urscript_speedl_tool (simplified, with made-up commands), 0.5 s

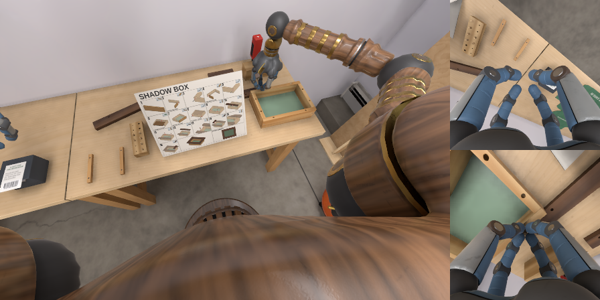R 189 647 662, 0 100 0, -25 0 97, 9, tips 0 -14 179, 15 0 179, 0 15 179, -15 0 179. L -615 405 227, 0 100 0, 11 0 -99, 28, tips 0 23 179, 23 0 178, 0 -24 179, -24 0 179. Base. Camera 743, 0 91 42, 100 0 0

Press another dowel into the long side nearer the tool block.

right: speedl(in_tool([0.001, 0.002, -0.007, 0.00, 0.00, 0.00]), a=5)
right: rq_move(243)
right: set_thumb([0.000, 0.000, 0.000])
right: set_index([0.000, 0.000, 0.000])
right: set_middle([0.000, 0.000, 0.000])
right: set_ring([0.000, 0.000, 0.000])
left: speedl(in_tool([0.000, 0.000, 0.000, 0.00, 0.00, 0.00]), a=5)
left: rq_move(219)
left: set_thumb([0.000, 0.000, 0.000])
left: set_index([0.000, 0.000, 0.000])
left: set_middle([0.000, 0.000, 0.000])
left: set_ring([0.000, 0.000, 0.000])
set_base([0.000, 0.000, 0.000])
